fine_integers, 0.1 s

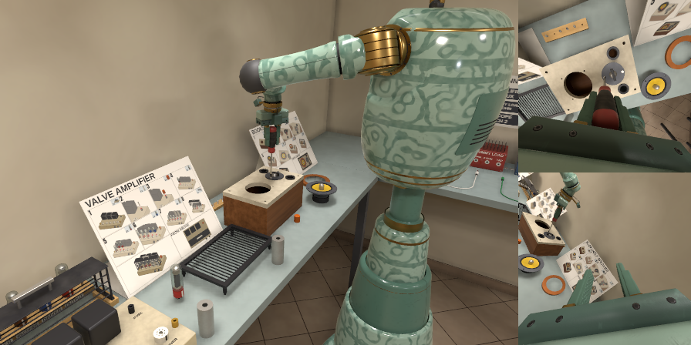R 409 -390 478, 62 77 -16, 53 -26 81, 42. L 456 193 293, 1 0 -100, -22 -98 0, 29. Base. Camera -531 1053 735, 71 -58 -40, -63 -78 0
40898,-39001,47844,14198,18880,20126,4223,45642,19268,29280,31211,-3494,101,2869,0,0,0

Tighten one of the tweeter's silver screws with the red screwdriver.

40934,-39004,47836,14203,18880,20124,4223,45755,19376,29143,29566,-10549,89,47,-3,4,1
